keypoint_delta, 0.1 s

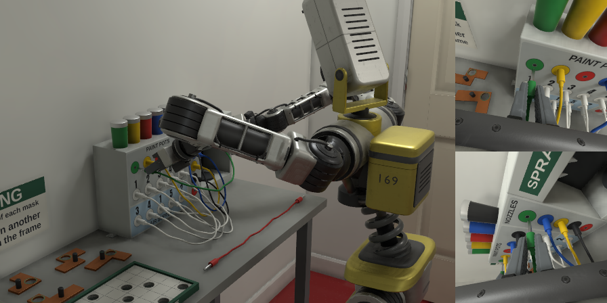R -53 540 1769, -94 33 4, 31 82 48, 13. L -206 540 1529, -69 57 44, 54 0 84, 13. Base. Camera 756, 0 31 95, 100 0 0

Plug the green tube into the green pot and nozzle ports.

R498499501504511506496489494 L498500501493500489507500511 B500500500
